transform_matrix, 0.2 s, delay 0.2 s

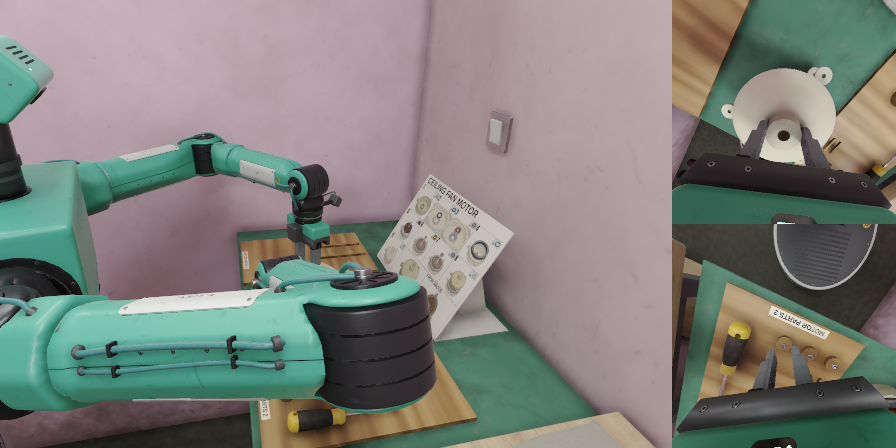R 426 -158 65, 1 0 -100, -35 94 0, 22. L 578 79 138, -1 0 -100, 16 -99 0, 49. Base. Camera 207 -744 651, 43 80 -41, 88 -47 2
right matrix: -0.938 -0.346 0.005 0.426 -0.346 0.938 0.001 -0.158 -0.005 -0.001 -1.000 0.065; gripper: 0.022
left matrix: 0.987 0.162 -0.010 0.578 0.162 -0.987 -0.002 0.079 -0.010 0.000 -1.000 0.138; gripper: 0.049
base: 0.000 0.000 0.000

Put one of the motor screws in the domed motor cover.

left matrix: 0.987 0.162 -0.010 0.578 0.162 -0.987 -0.001 0.079 -0.010 -0.001 -1.000 0.133; gripper: 0.038
